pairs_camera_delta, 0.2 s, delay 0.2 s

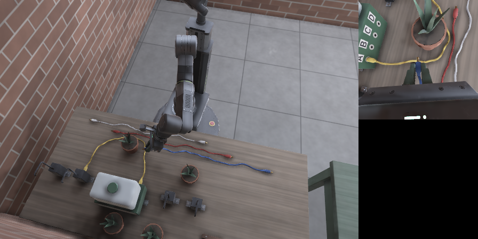R -149 136 1122, -49 53 69, -7 -82 57, 13. Base. Camera 1981, 0 -48 -88

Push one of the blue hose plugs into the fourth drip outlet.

position x=-22 y=+8 z=-46 rotation rx=-5.2 ry=-2.2 rz=-16.7 grip=-13 | base forward=+0 left=+0 turn_left=+0.0
